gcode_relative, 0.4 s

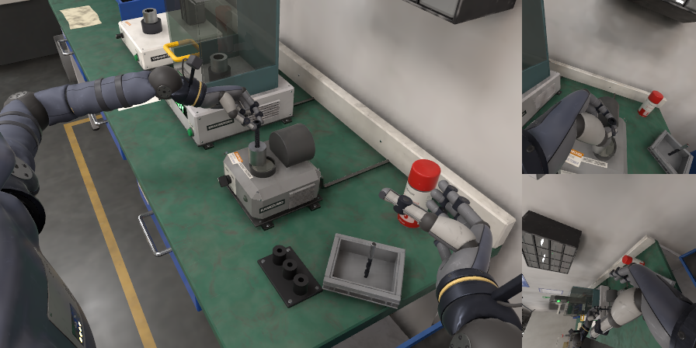R 566 -166 445, 0 100 8, 93 4 -38, 96, tips 15 -12 123, 21 106 124, 4 106 125, -13 107 122, -28 104 102. L 595 333 241, 36 -72 -59, -90 -44 -2, 3, tips 15 -35 124, 15 -61 125, 6 -45 63, -10 -43 56, -22 -42 51. Camera 201 -424 834, 36 66 -66, 88 -48 0

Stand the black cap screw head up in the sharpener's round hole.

T2 G91 G1 X0.4 Y-0.1 Z-9.0 A-0.1 B-0.2 C0.0 S0.0
